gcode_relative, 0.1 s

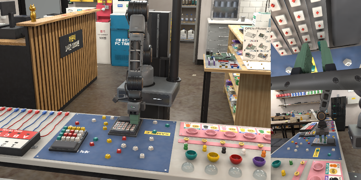R 378 55 42, 0 0 -100, -100 -10 0, 21. Base. Camera 1699 434 651, -91 -26 -31, -28 96 0

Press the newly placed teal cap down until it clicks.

G91 G1 X-0.2 Y-0.3 Z-2.2 A0.0 B0.0 C0.0 S20.2
